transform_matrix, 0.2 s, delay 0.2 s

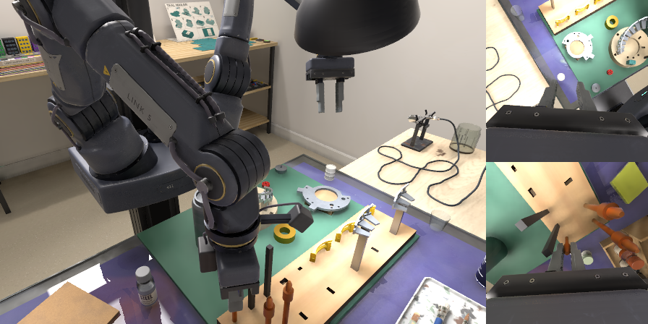R 560 -178 82, 0 0 -100, 87 -50 0, 12. L 359 301 199, 35 -24 -91, -57 -82 0, 35. Base. Camera 795 -361 488, -66 56 -51, 65 76 0
right matrix: 0.499 0.867 0.001 0.560 0.867 -0.499 0.001 -0.178 0.001 0.001 -1.000 0.082; gripper: 0.012
left matrix: 0.740 -0.575 0.350 0.359 -0.521 -0.818 -0.242 0.301 0.425 -0.003 -0.905 0.199; gripper: 0.035
base: 0.000 0.000 0.000

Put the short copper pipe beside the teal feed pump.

right matrix: 0.499 0.867 0.003 0.560 0.867 -0.499 0.002 -0.178 0.003 0.002 -1.000 0.099; gripper: 0.011
